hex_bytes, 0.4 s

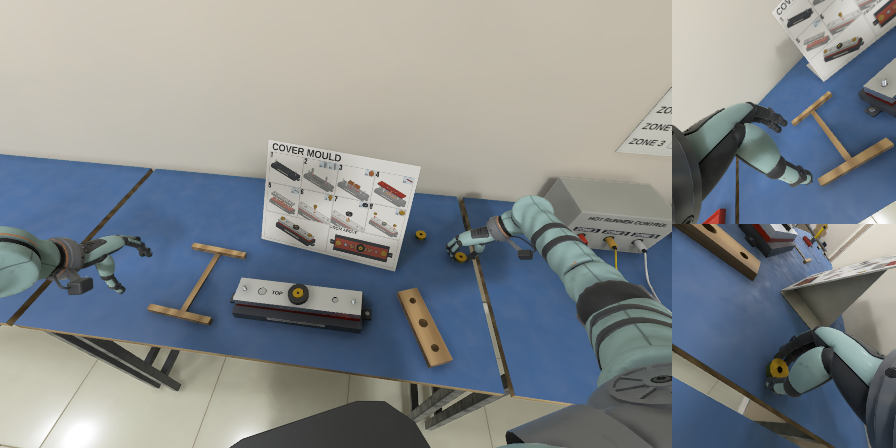R 356 633 456, 0 100 0, -97 0 23, 25, tips 13 20 105, 20 57 106, 5 57 105. L -394 477 305, 6 100 3, -12 4 -99, 70, tips 13 2 104, 20 -81 105, 5 -81 106. Base. Head -16 45. Camera 649, 1 74 67, 100 -1 0

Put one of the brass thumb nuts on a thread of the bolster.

80480774A800800800E0E80080E7FE7FF7F47FC80080080080080080080080080022D800800800800800800800800800800800800800800
